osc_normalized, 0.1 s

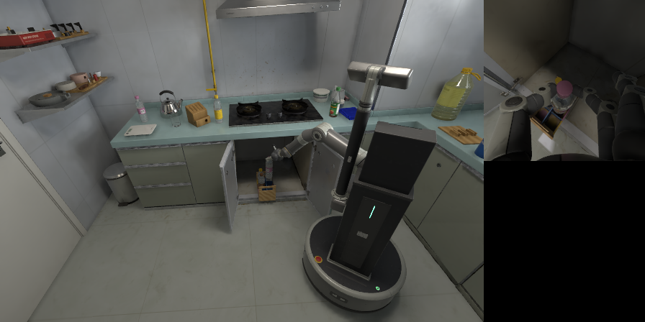R 383 798 485, 30 71 -64, 93 -36 4, 23, tips 0 -24 175, 30 94 176, 0 22 177, -30 96 176. Base. Camera -1037 100 1605, 66 47 -59, 54 -84 -6

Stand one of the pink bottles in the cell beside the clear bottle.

[0.003, 0.000, -0.017, 0.000, 0.000, 0.000, 0.89, 0.000, 0.000, 0.000, 0.000, 0.000, 0.000, 0.000, 0.000, 0.000, 0.000, 0.000, 0.000, 0.000, 0.000, 0.000]
